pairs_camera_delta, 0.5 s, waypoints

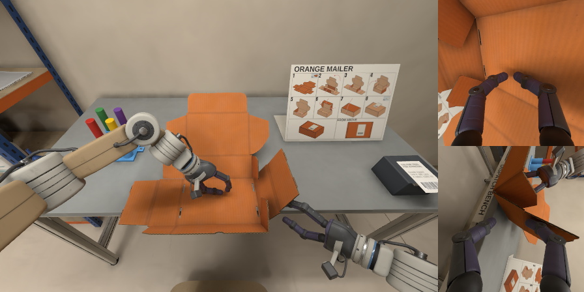R 183 180 471, -70 -22 68, -24 -82 -52, 52, tips 0 -35 146, 0 34 146. L 12 141 560, 58 58 57, -81 46 35, 9, tips 0 12 145, 0 -13 147. Base. Head 0 45. Camera 1299, 0 -71 -71

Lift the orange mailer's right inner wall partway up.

R: position x=-54 y=-8 z=-11 rotation rx=-3.0 ry=-2.3 rz=-8.0 grip=+3 thumb thumb_x=+0 thumb_y=+1 thumb_z=+0 index index_x=+0 index_y=+2 index_z=+0 | L: position x=+0 y=+7 z=+4 rotation rx=-0.4 ry=+0.0 rz=+0.3 grip=+19 thumb thumb_x=+0 thumb_y=+19 thumb_z=+5 index index_x=+0 index_y=+0 index_z=+0 | base forward=+0 left=+1 turn_left=+0.0 | head pan=+0.7 tilt=+0.1
